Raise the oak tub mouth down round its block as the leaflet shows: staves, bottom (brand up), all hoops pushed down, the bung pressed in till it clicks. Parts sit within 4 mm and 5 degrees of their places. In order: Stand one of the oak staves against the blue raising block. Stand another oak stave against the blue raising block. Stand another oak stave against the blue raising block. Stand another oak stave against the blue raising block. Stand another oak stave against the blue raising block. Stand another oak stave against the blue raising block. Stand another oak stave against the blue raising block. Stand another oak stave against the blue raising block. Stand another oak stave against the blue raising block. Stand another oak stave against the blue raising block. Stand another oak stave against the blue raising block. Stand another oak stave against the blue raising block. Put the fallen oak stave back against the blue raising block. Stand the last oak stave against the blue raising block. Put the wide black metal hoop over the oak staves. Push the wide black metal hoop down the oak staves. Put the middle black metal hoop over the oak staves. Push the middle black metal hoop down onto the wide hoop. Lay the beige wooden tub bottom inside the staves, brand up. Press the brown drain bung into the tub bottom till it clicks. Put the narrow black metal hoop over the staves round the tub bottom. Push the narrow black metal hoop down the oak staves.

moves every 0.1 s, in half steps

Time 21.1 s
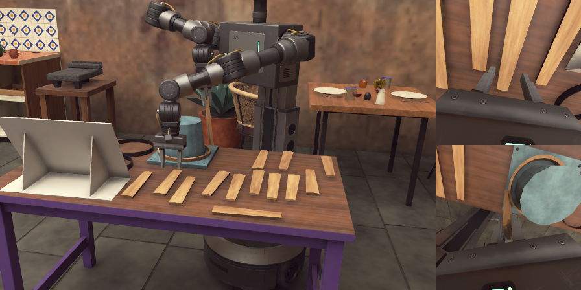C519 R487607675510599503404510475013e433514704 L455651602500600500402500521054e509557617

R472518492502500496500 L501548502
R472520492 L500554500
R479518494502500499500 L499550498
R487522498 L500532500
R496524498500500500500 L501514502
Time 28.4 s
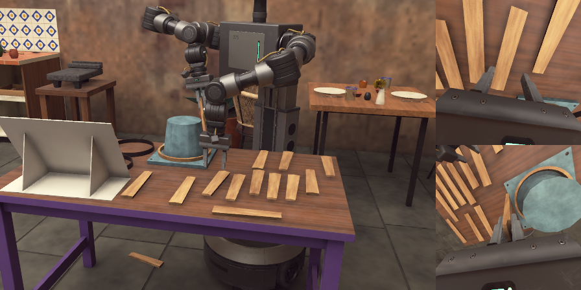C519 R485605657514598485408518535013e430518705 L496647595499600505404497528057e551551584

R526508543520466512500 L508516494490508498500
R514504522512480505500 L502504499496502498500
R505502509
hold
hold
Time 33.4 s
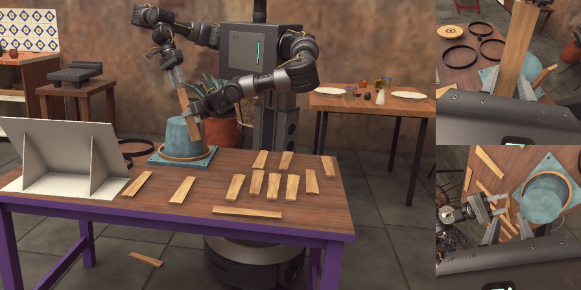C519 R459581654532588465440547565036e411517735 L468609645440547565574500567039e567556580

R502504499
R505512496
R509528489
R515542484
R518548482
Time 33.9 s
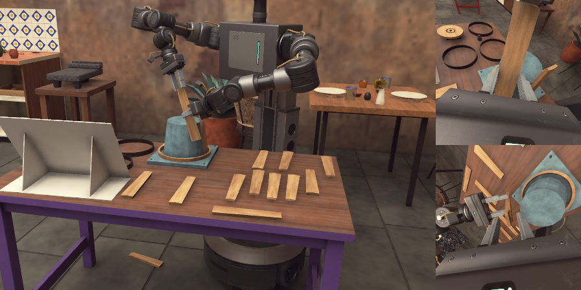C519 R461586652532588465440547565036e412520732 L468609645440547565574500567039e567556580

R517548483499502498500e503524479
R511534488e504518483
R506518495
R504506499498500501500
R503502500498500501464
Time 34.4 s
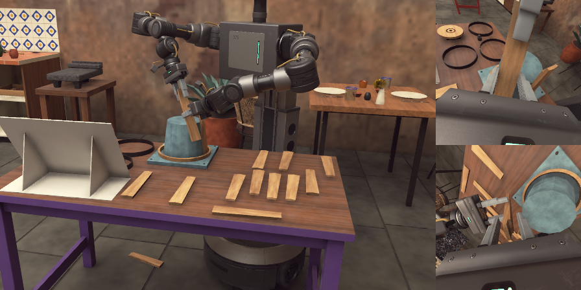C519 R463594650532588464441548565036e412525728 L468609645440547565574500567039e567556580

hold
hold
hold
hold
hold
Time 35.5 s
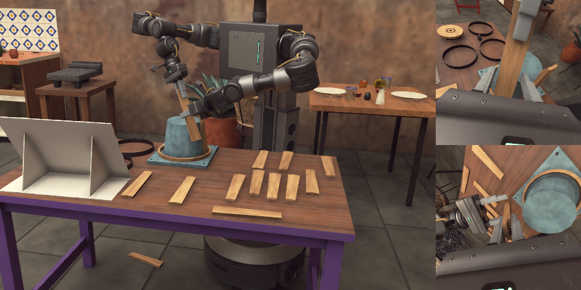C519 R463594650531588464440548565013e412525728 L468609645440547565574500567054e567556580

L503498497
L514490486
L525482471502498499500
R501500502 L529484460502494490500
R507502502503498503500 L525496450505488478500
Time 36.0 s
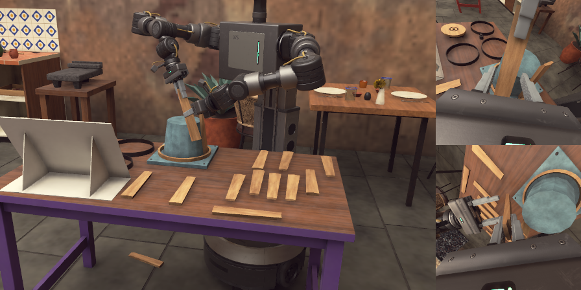C519 R464594650531588464440548565013e412525728 L472606639440548564572498569054e573553579

R524514503509494511500 L510518444510478460500
R545528506517488520500 L498540439513468444500
R569542510526482528500 L492552436512460437500
R584550512531478534500 L494554431511452436500
R573542512527482529500 L495552433508448438500e450478509
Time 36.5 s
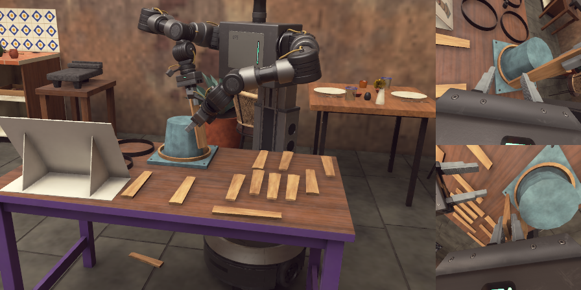C519 R477602652517597484426523563013e427520708 L472616623451569554538462584054e567549579

R550526510520488520500 L495552433506446439500
R521510506509494508500 L491552434503444442500
R504504505503498503500 L490552435500440445500
L490552432496438449500
R500500500 L494552431495436451500
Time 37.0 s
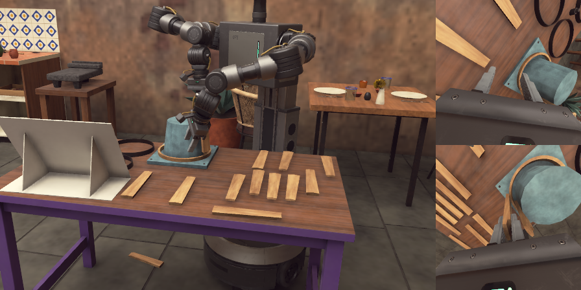C519 R483606653508599494421510560013e437519699 L470630605468588534469456584054e552547584

L496550430494434456500
L496550430488432458500
L494550431485430460500
L493550433483430465500
L494546437480434470500
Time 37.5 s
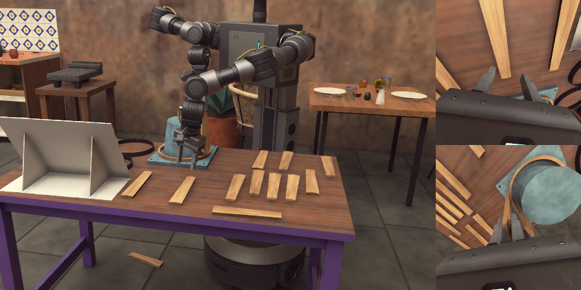C519 R483606653508599494421510560013e437519699 L469643587489599513414484548054e532551594

L496540443481442474500
L499528462486460483500
L497514481491478492500
L499506493
hold
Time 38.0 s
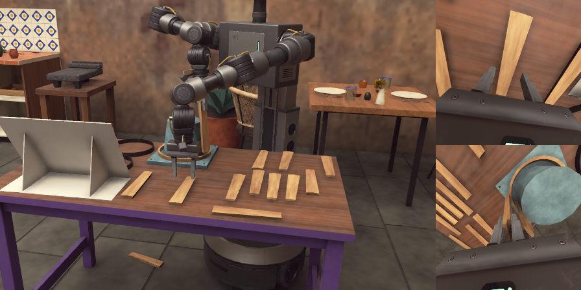C519 R483606653508599493421510560013e437519699 L468649578500600501402500519054e518558607

L500502497
hold
L498500501
hold
R498500504 L500504500
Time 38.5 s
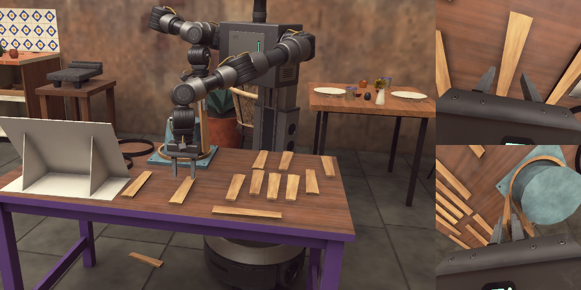C519 R483606653508599493421510560013e437519699 L468649578500600500402500519054e518558607

R495504507 L500514500
R485512513499500498500 L498532501
R477518517 L498548501497500500500
R476520518499500498500 L498554501e483546536
R483520514499500498500 L497548503
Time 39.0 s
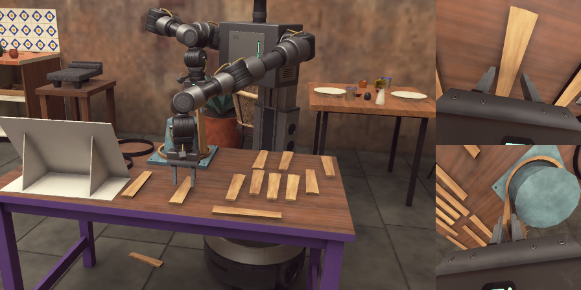C519 R479609656509599493421511560013e432521702 L468658578500600500402500519054e514566613

R491522508 L498530501498502501500
R497524505 L500514500
R498520501 L500504497
R500512500
R498506501
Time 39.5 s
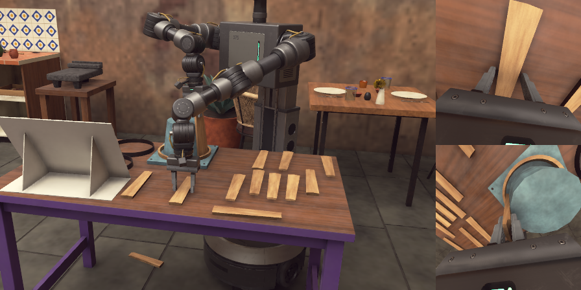C519 R478615657509599492421512560013e430525703 L468663578500600499402500520054e513569616

R498502501499500498513 L500500500500500500460
R500500500 L500500500500500500460
L500500500500500500460
L500500500500500500490
R501496502 L500496500500500500490
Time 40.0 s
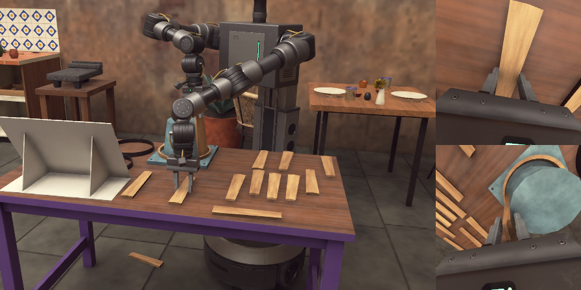C519 R478615657510599492421513560026e430526703 L468663578500600499402500520039e513570617

R500478503 L501480502500500500490
R497452503e503456510 L503456503503500500500
R497404503 L502430512508498501500
R495370504500504500500 L502418524516496500500
R493376495496512501500 L503418547531492500500
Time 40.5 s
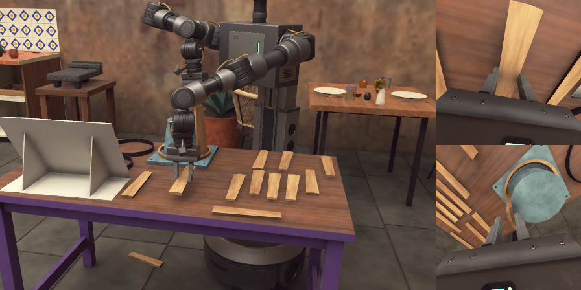C519 R477597658510599491421513560026e430512707 L468650580499600504402499519039e517559608

R490408482492524499500 L505426567547490500500e502458493
R487448466487536498500 L502430577555488500500e499462493
R485476452482546494500 L505430577557488499500e507462486
R489490447481552493500 L506426579558488498500e514462483
R489492447479554491510 L509424579559490495500e514466486
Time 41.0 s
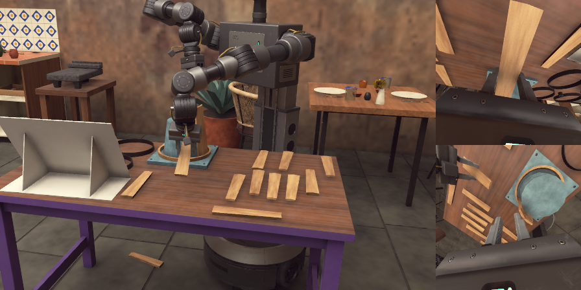C519 R474584648507597476447524581026e430506711 L469631599497588548400493507039e519549604

R488490449478552490500 L511422580560490493500e508480491
R487490451477550488500 L508422577560490493500e506492495
R488490452477546485500 L504428570554492493500e511494491
R489492457480540486500 L505436561549494493500e518496484
R494494471487528490500 L507454542536496496500e514502488
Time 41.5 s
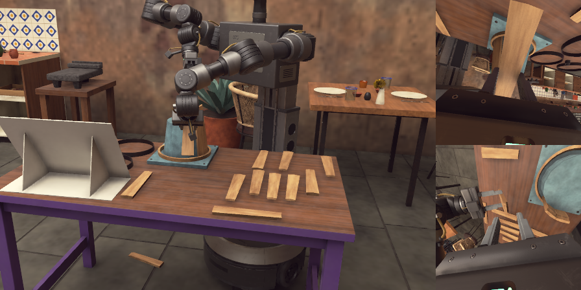C519 R471581636503590456489544589036e428511711 L471613617497556583400499497039e522545601

R497496484492514494500 L504472523520498499500e508502494
L502488512
hold
R501500502500500500500 L498500501502500499500
L500500500
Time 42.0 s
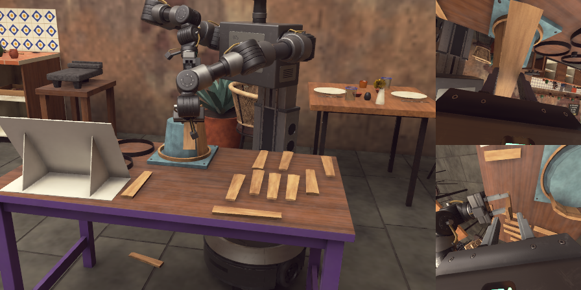C519 R470581634503588453496547588036e428512711 L471609620496548588400500496039e523545600

hold
R500500500
hold
R500502500
R500506497
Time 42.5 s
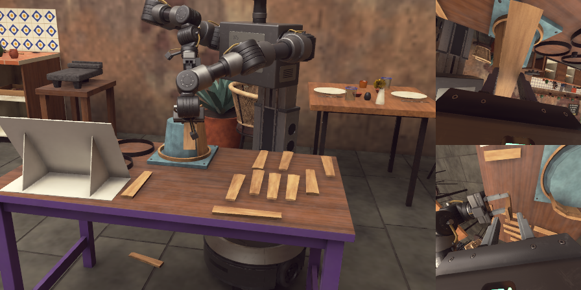C519 R470581633503588453496547588036e428512710 L471609621496548588400500496039e523545600

R501518492
R500536482
R501548476501502502500
R499550474
R500542479
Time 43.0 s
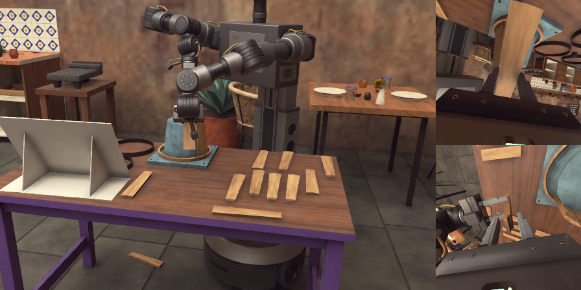C519 R471591628502589454496546588036e429518706 L471609620496548588400500496039e523545600

R500526487
R500512497
R500502500
R500500500500500500464
hold
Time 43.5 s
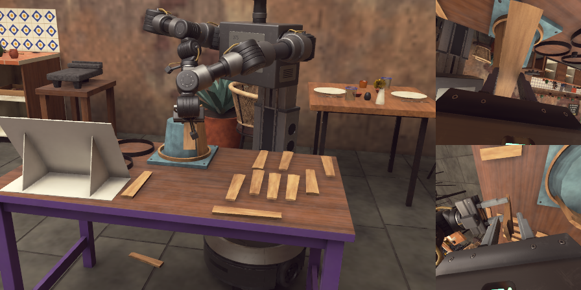C519 R470594627502588453496547588036e430521704 L471609621496548588400500496039e523545600

hold
hold
hold
hold
L500500500500500500515
hold
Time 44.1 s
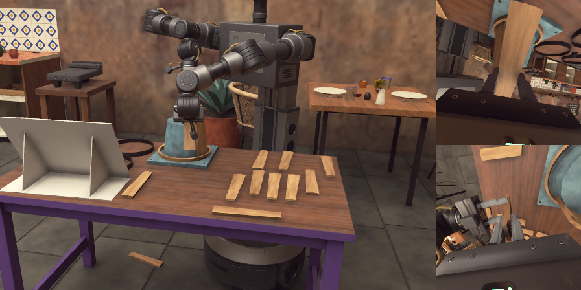C519 R470594627502589454496546588013e430521704 L471609620496548588400500496039e523545600

hold
hold
L502494490
L504484473
L509484455496500501500
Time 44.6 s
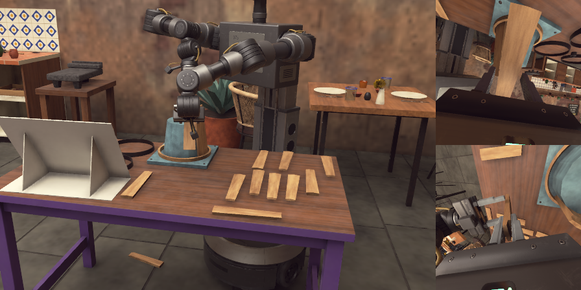C519 R470594627502589454496546588013e430521704 L471608618496548588400500496054e523544600

R501500502 L518496448487502503500
R503506510504494502500 L538522449474502504500
R505514525514484507500 L556552455460504505500
R511526543525472510500 L574574458451508505500
R515540561536460511500 L580580455447510506500
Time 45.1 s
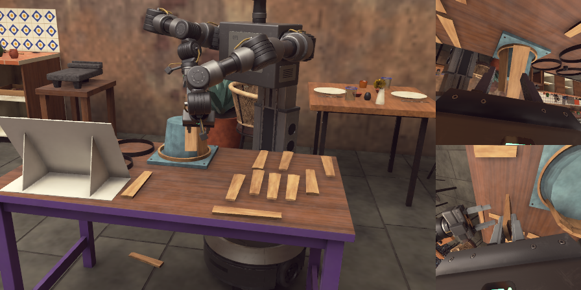C519 R471597632503593462484538591013e431521703 L482617606497569572400496500054e535541592

R516544568540456510500e526490478 L580580453444512505500
R513538562538460507500 L579580451441512505500
R508526546528470505500 L576580454441512505500
R505516527514484501500 L578580452442510502500
R502506512506494500500 L573574453446510501500
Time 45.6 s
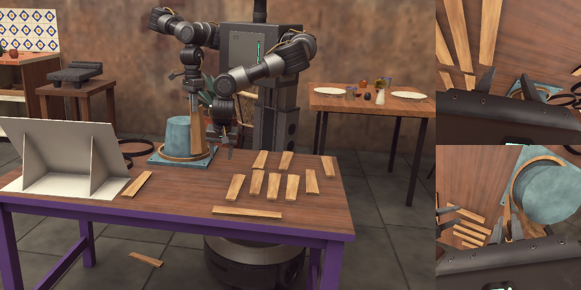C519 R474606645504599490455511589013e436520699 L503638593499595530401495513054e559543581

L567566456450512500500
L552550466460510500500
L533530480476506499500
L515514490487502500500
L505504496494500500500
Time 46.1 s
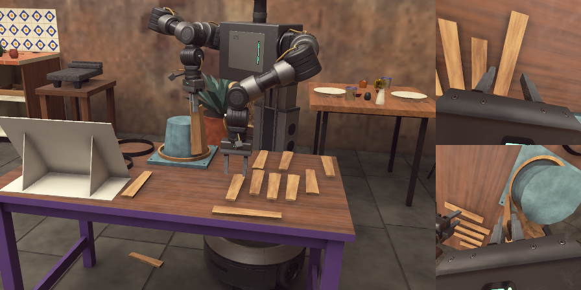C519 R474606645504600491455510589013e436520699 L515649586499600501402499521054e566547580

hold
hold
hold
R498502504 L500504500
R497504508 L500514500
R490512516497500500500 L500532500
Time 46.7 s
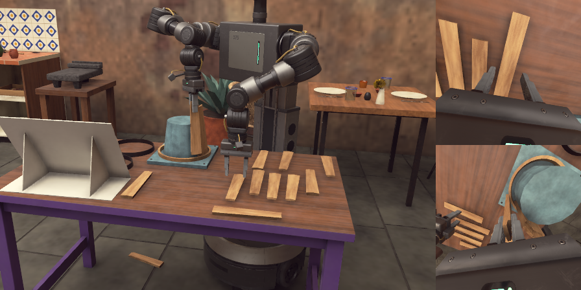C519 R474606646504600491455510589013e436520699 L515651585500600500402500521054e566547580

R487518524 L501546502
R487520524497498500500 L501552502
R488518520 L500548500
R495522512 L502530499500502500500e485514505
R498526507 L502514499e491504502
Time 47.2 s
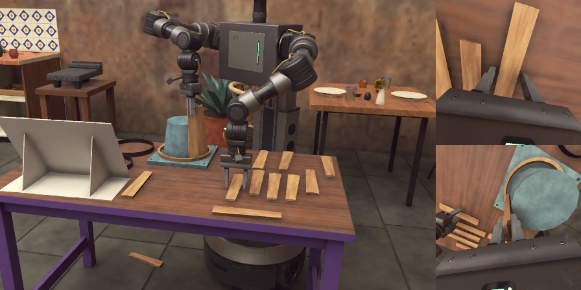C519 R471612651504599489454512588013e431524703 L515662586500600500402500521054e563555581

R500520503 L500504500
R498512501
hold
R500502500499500498513 L500498500500500500460
L500500500499500498460
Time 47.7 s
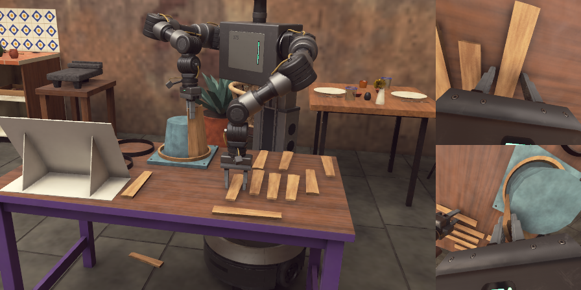C519 R471615652505599489454512588013e430526703 L515663585500600500402500522054e563555581

L498500501499500498460
L498500501500500500460
L500500500500500500490
L500500500500500500490
L500496500500500500490
L500480500
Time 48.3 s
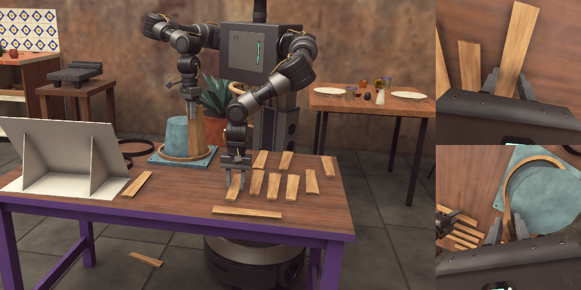C519 R471615651505599489454512588026e430526703 L515663586500600500402500522039e563555581

L498458501501502502500
L496434511504510505500
L493422522508524509500
L483432538514542517500
L477450554519558523500
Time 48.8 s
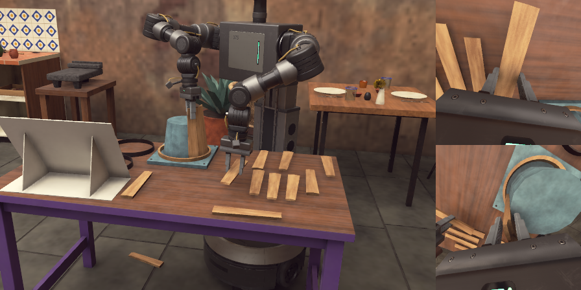C519 R471615652505599489454513588026e430526703 L513647590494600506408492538039e569545579

R500494500 L475458560517566530500e538480492
R498484501 L472456563516570534500
R498450504 L472454563512570539500
R500416506 L472454566511568543500
R501388507e506414526 L474452565508566546500
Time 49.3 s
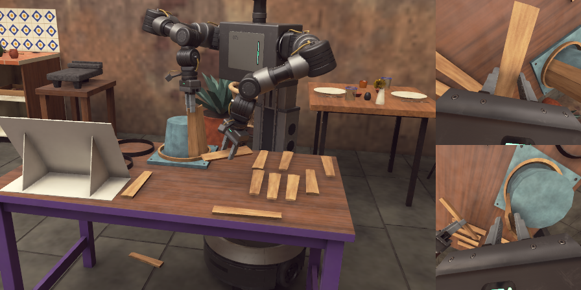C519 R471605652505599488454513588026e430520705 L506636606474592528454462580039e579542578

R505382506497498497500e511398535 L475452563505564549500
R513402502492492494500e504418539 L472452563502560551500
R520436499488486489500e490462535 L472452563499558554500
R525466495484482485500e476498531 L472452563497556558500
R528484492481482484500 L474452562495554559500
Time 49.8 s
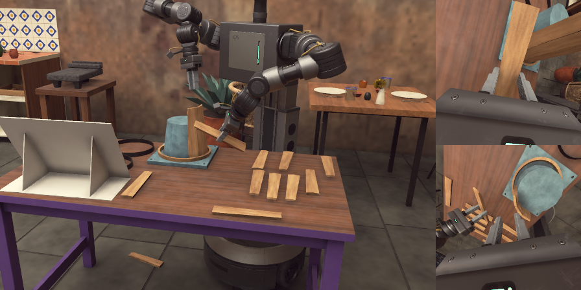C519 R475584652513597481448523582026e429504714 L500623623455575548522457588039e587544578

R530490493479482484500 L474450562492550562500
R532490494479482484500 L477450562489546564500
R527490495480484486500 L480454557489540562500
R525490495482486489510 L481460548490532556500e504520502
R516494494488490492500 L486472533493520538500e498512501
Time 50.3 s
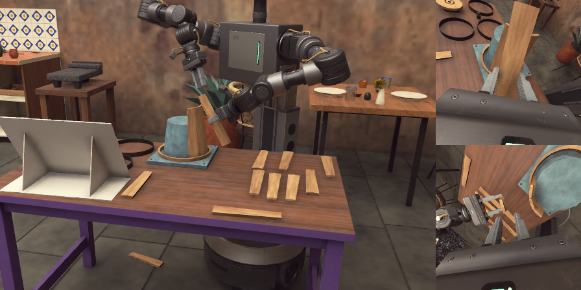C519 R482581651529590467441544567026e422510720 L493611638442552563570492571039e590549578

R507498496493494495500 L493484516497510521500e496506501
R504498499 L498494507499504508500e500502500
hold
hold
hold
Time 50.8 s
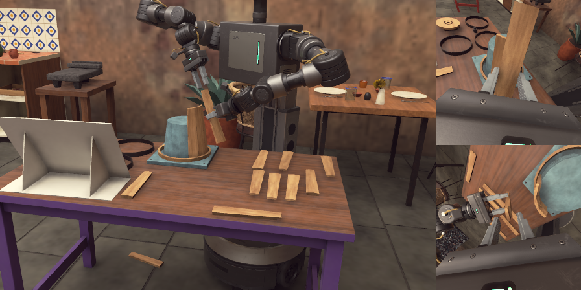C519 R483581650532588465440547565036e421512720 L492609640440547565573500568039e590550578

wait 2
R502506499
R505512496
R509528489
R514542483
R517550480500502497500
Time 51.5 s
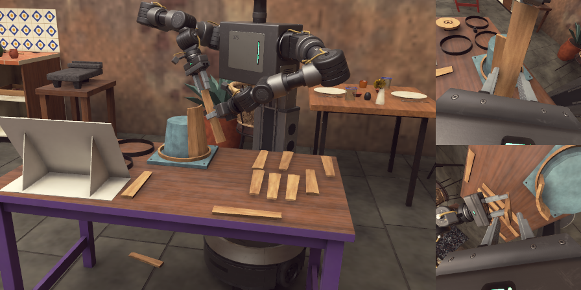C519 R485586648532588466440547565036e422516717 L492609640440547565573500568039e590550578

R516548481
R511534488
R506518495
R503506497
R500502500500500500464
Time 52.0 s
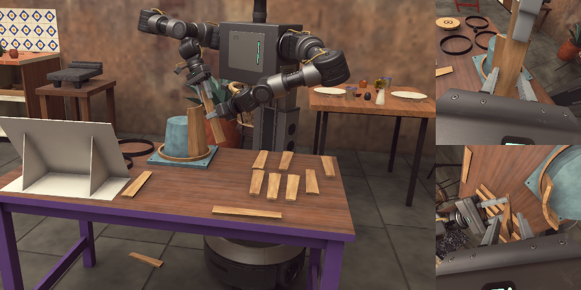C519 R488594645533588465441548565036e423522712 L492609640440547565573500568039e590550578

R500500500
hold
hold
hold
hold
L500500500500500500515
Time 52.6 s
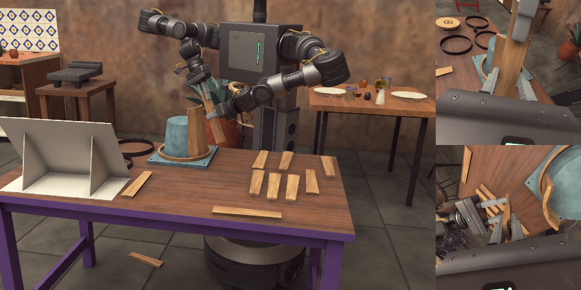C519 R488594645533588465441548565013e423522712 L493609640440547565573500568039e590550578

hold
hold
hold
L502498499
L512490487
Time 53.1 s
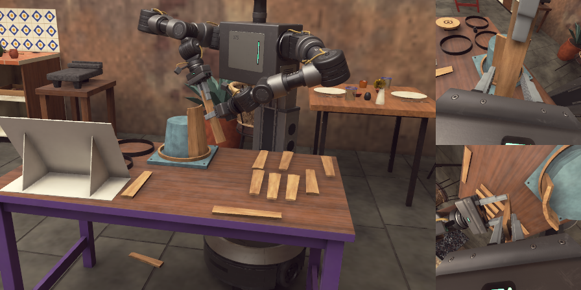C519 R488594645533588465441548565013e423522712 L493609640440547565573500568054e590550578

L526482472500500497500
L536484462502494490500
R497498500501504502500 L542496459505488478500
R483492499510514502500 L542518459510478460500
R466484497517526504500 L539540462513468444500
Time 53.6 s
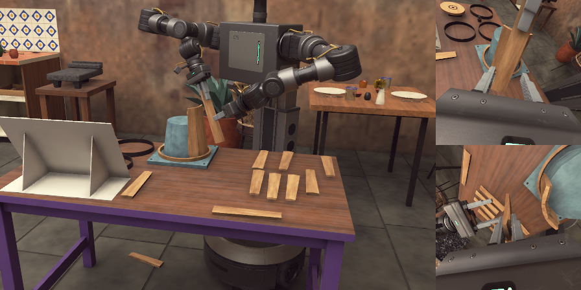C519 R487593645531589467443545569013e423520712 L502608631443554562566486574054e600545579

R444476495528542508500e526446491 L539552462512458437500
R430472494533554511500 L540554461511454436500
R425470493534562516500 L542554459509450437500e487482498
R427478494531564518500 L542554459506446439500e483484496
R441516495521552516500 L542552459503442442500e483490496
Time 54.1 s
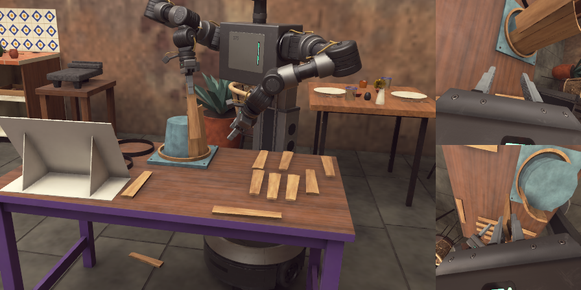C519 R471588643511598481476521595013e433508707 L511620621456575548519455587054e599542579

R455556496513538512500e527504469 L542552459500440445500e478492495
R475586498508520506500e514530473 L542552459498438449500e476496497
R489588499e500546479 L540550458495436451500e473498496
R498562501 L543548458494434456500e473500496
R501528502 L543548461491432458500
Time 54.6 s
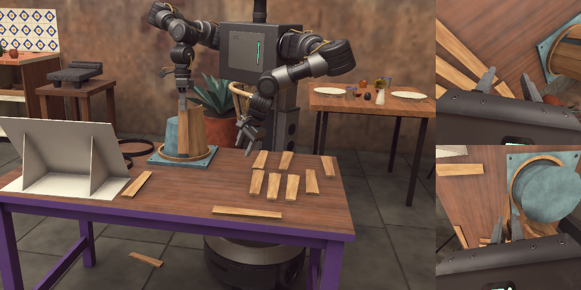C519 R463605642500599490498510599013e436515701 L523635609476594526443465574054e593541578

L544548460486430462500
L542550459483430465500
R500498500 L539544462483434470500
L535540467484442475500e465512499
L525526476487460485500e470508502
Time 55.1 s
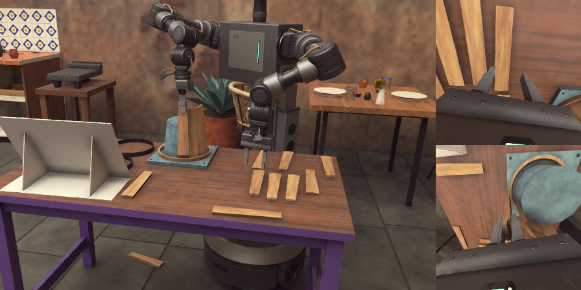C519 R463606643500599489498511599013e435516701 L534648599496600504404495528054e584545578

L512512487491478492500
L505502496
L503502500499498498500
hold
hold
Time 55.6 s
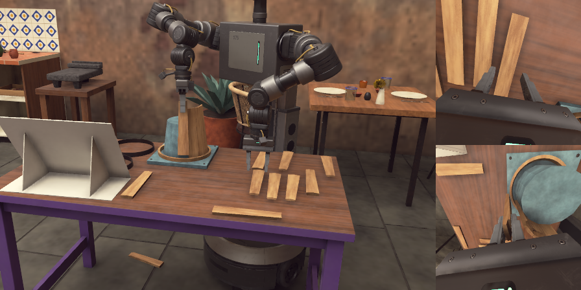C519 R463606643500599489498511599013e435516701 L536649597500600500402500518054e582545578

R500502503 L498504501
R501506510 L500512500
R500512521498500501500 L501530502
R499518530 L501548502
R499520527 L501552502
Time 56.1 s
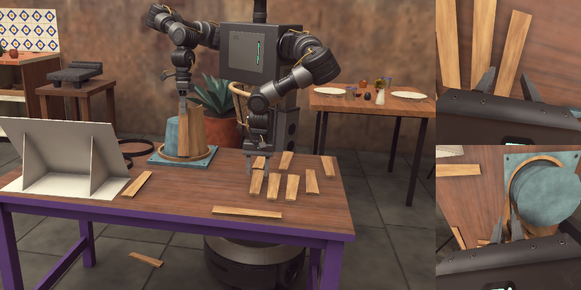C519 R463608646500599489497511599013e433517703 L536656597500600500402500518054e581549578

R500520521 L501546502
R500522513 L501530502
R501524507 L500514500
R500520503498500501500 L500504500
R498514501
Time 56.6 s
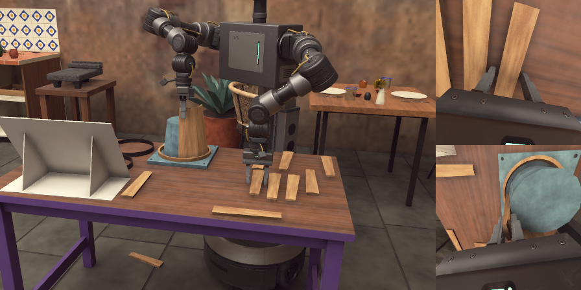C519 R463614649499599488497512599013e431521703 L536663597500600500402500518054e580554579

hold
R500502500500500500513 L500498500500500500460
L500500500500500500460
L500500500500500500460
hold
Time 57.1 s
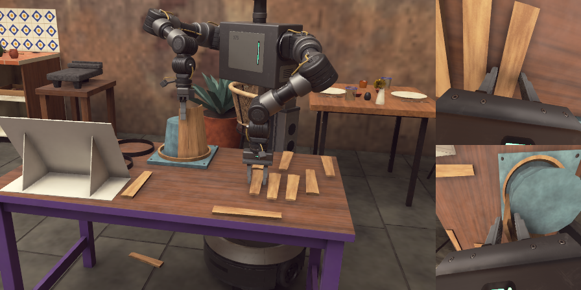C519 R463615649499599488497512599026e431522703 L536663597500600500402500518040e580554579

L500498500500500500460
hold
R500494503 L500496500
R500466503 L500486500
R501432504 L498470501
